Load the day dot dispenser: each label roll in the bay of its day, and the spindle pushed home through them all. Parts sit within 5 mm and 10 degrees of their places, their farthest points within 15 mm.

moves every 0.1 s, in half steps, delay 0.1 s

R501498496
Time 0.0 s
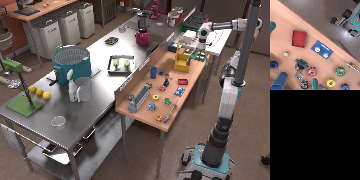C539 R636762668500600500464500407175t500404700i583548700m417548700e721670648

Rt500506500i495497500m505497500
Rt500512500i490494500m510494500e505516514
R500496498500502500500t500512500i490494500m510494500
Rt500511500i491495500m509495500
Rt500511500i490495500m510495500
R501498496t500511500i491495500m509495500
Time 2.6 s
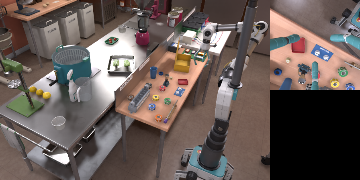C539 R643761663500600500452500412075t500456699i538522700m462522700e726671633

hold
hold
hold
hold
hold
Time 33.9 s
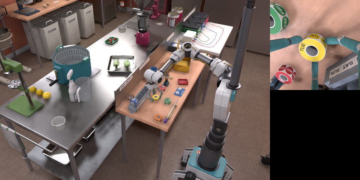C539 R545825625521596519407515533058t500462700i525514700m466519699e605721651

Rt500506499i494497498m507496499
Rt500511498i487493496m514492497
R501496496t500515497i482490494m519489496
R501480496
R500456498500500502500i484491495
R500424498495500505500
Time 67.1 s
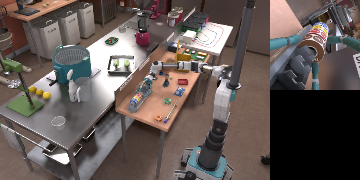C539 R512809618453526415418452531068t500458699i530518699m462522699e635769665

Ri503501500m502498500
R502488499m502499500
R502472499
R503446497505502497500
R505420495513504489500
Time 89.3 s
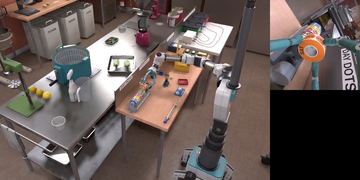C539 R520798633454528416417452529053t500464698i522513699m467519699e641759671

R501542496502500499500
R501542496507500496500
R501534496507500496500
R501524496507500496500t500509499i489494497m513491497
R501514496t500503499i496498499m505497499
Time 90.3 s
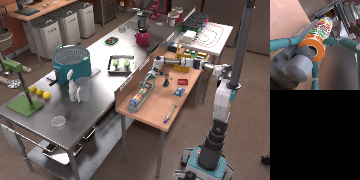C539 R520808633455533417416453527058t500462699i524514699m465520699e640765669

Ri512506500m496502500
Ri511506500m498501500
Rt500500501m501500500
Ri502501501m501499500
R501488496
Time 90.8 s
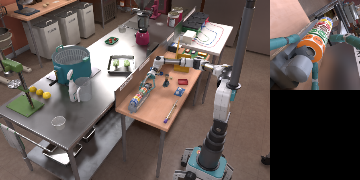C539 R520808633455533417416453527074t500456699i536521699m462522699e639765669

R501470496
R502442499505502497500
R502416500513506489500e515442522
R503404503523508481500
R503410503529510474500
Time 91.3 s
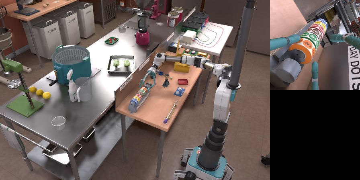C539 R520799633455537419415455527073t500457700i536521700m462521699e641761671

R504428507534512471500
R505444512534512469500
R507458516534514467500
R506468518534514467500
R506476520534512467500e471434493
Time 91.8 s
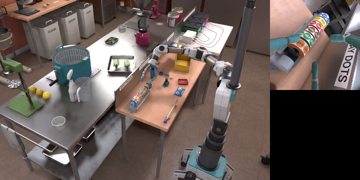C539 R521789637459561432409467525073t500457700i536521700m462521699e642743675

R507484524536512468500e470438489
R508490529536512468500e464442485
R510496529536512468500
R509502533534514469500
R508506535534514469500
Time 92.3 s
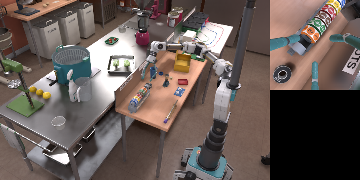C539 R523788644471584454405483527073t500457700i536521700m462521699e636730673

R510512537534514469500
R510516537536512468500
R509522539536512468500
R511526542536512468500
R510534544536512468500e440486459
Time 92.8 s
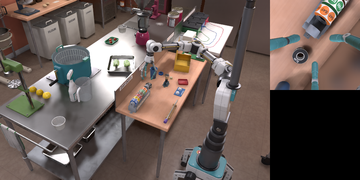C539 R527792655492598481406499534073t500457700i536521700m462521699e626724667

R510540544534512467500
R511550542536512468500
R509560539536512468500
R509566533534512471500
R505564522528510476500
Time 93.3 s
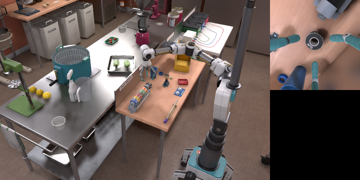C539 R530803666515599505411511544073t500457700i536521700m462521699e613723659

R504550511520506484500
hold
R502510500505502497500
hold
hold
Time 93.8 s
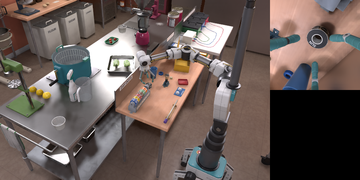C539 R531811669524596515414514549073t500457700i536521700m462521699e605728652

hold
R501512496
R501526496
R501542496e491524494
R501550496e492522492
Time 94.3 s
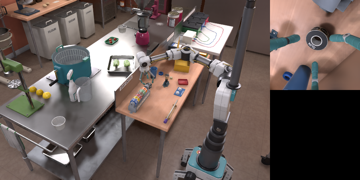C539 R531814669524596515414514549073t500457700i536521700m462521699e605730652

R503550495e491528494
R501544496e492528492
R503534497
R501522496
R501512496
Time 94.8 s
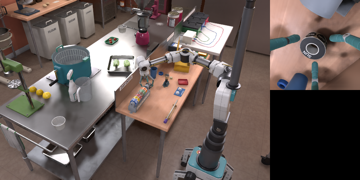C539 R531823669525596515414514549073t500457700i536521700m462521699e604734651

hold
hold
Ri501501500
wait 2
Rt500505500i496498500m504498500
hold
Rt500505500i496498500m504498500
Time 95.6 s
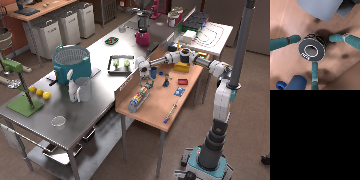C539 R531825669524596515414514549068t500460700i534520699m464520699e604735651

Rt500505500i496498500m504498500
Rt500505500i496498500m504498500
Rt500499500i496498500m499500500
Rt500499500i496497500m499500500
Ri496497500
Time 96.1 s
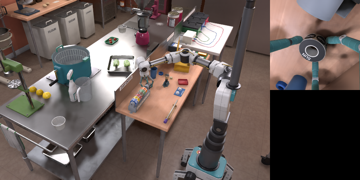C539 R531825669524596515414514549060t500463700i528517699m466520700e604735651

Ri496497500
Ri496498500
Rt500502500i499500500m501499500
Rt500507499i493496498m508495499
Rt500512497i486492496m515491497
Rt500515496i482490494m519489495
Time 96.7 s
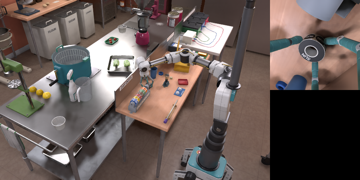C539 R531825669524596515414514549056t500464700i524514700m466520700e604735651

R503486497
R503470497t500513498
R503444497498498501500m517488496
R503416497492498506500
R504398499487496513500e538450532
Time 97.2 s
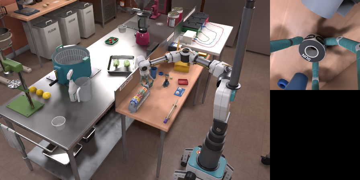C539 R531823669524596515414514549054t500465699i523513699m468520699e605733652

R507396497478492522500e557450546
R507410496471490526500
R508426494468488530500
R506442491466488529500
R505452487466488531500
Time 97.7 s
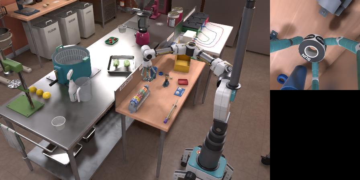C539 R531803667509600501409508542054t500465699i523513699m467519699e617724661

R504460484466488531500
R504468482466490531500
R503472480468490531500
R501478478468488531500e555520527
R500482475468488531500e548526524
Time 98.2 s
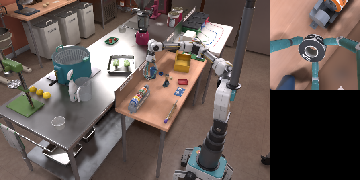C539 R530795663488596477406496533054t500465699i523513699m467519699e631726670

R500484475466488529500e545530519
R500490473466488529500
R499492471466488531500
R497496469466488531500
R495496468466490531500
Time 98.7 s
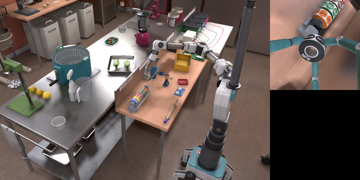C539 R529792656471584453405482528054t500465699i523513699m467519699e641732675

R494500466468488531500
R494502466468490531500i484492495
R494506464468488531500
R494510464466488531500
R492516463466488531500e494558490
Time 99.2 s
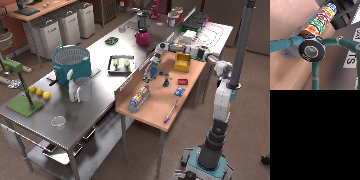C539 R526791649459562433409468526054t500465699i523513699m467519699e646743676

R492520465466488531500
R493524470468490530500
R495528476473492527500
R497526485479494520500
hold
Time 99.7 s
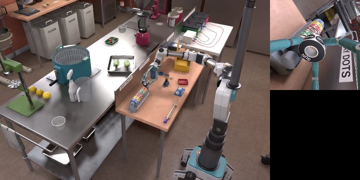C539 R524794641454535418415455528054t500465699i523513699m467519699e645755673

hold
hold
hold
hold
R501508496500500502500
